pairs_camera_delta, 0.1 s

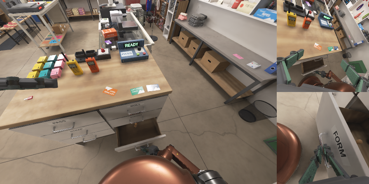R 40 538 875, -59 24 77, -21 -97 14, 11. L -302 -24 304, 47 -8 88, 88 -1 -47, 138. Camera 1108, 0 -59 -80

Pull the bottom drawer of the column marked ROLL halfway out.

R: position x=+2 y=+8 z=-5 rotation rx=-1.2 ry=-0.2 rz=+0.5 grip=-10 | L: position x=+0 y=+0 z=+0 rotation rx=+0.0 ry=+0.0 rz=+0.0
